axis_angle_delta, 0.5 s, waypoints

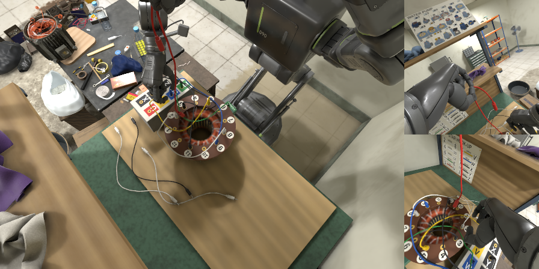R 533 -48 272, -12 32 -94, 94 35 0, 14, tips 17 26 106, 17 68 108, 6 43 74, -10 40 66, -22 39 60. L 550 26 621, 37 -36 -85, -85 22 -47, 0, tips 18 -40 107, 19 -52 108, 6 -45 63, -10 -43 56, -22 -41 51. Base. Camera 687 294 832, -23 -29 -93, -74 67 -2

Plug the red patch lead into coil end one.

right position: 0.0 0.0 0.0; gripper: 1.5; thumb: 0.0 0.0 -0.1; index: -0.1 0.0 0.0; middle: 0.0 0.0 0.0; ring: 0.0 0.0 0.0; little: 0.0 0.0 0.0
left position: 0.1 0.0 0.0; rotation: 0.23 0.94 0.24 0.1; gripper: 0.0; thumb: 0.2 -1.8 -1.2; index: 0.3 1.6 -1.2; middle: 0.0 0.0 0.1; ring: 0.0 0.0 0.0; little: 0.0 0.0 0.0
